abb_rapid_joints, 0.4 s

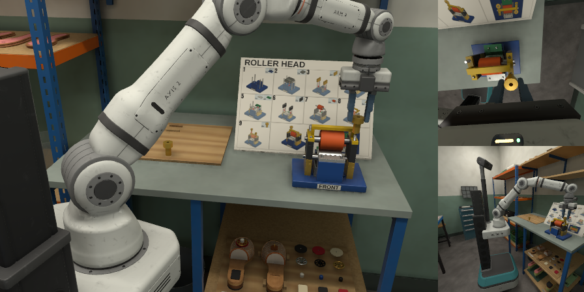R joints 37 39 65 0 76 -54, 579 -392 195, 0 0 -100, 28 -96 0, 29. Torso joints 417. Base. Camera -446 -480 547, 83 38 -41, 42 -91 1
MoveAbsJ [37.1,39.2,65.2,0.2,75.5,-53.5], vmax, fine, tool0;
g_MoveTo 29.0;
Set_torso [417.3];
Set_base [0.0,0.0,0.0];

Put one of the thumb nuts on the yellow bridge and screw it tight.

MoveAbsJ [37.1,39.7,65.8,0.0,74.9,-53.4], vmax, fine, tool0;
g_MoveTo 0.0;
Set_base [0.1,0.0,0.0];
